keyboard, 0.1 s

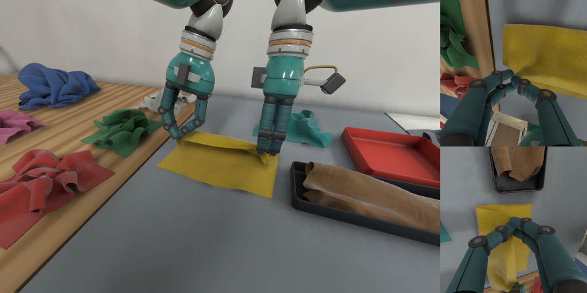R 89 182 232, -7 96 -25, -29 -26 -92, 0, tips 0 -7 146, 12 1 145, -12 4 147. L -88 182 287, -31 93 -18, 93 26 -28, 0, tips 0 4 146, 12 -8 148, -12 -2 145. Base. Head 0 38. Camera 248, 0 62 79, 100 0 0

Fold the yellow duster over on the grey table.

R> a1 f4 s4 k1 L> a1 f4 s4 j1
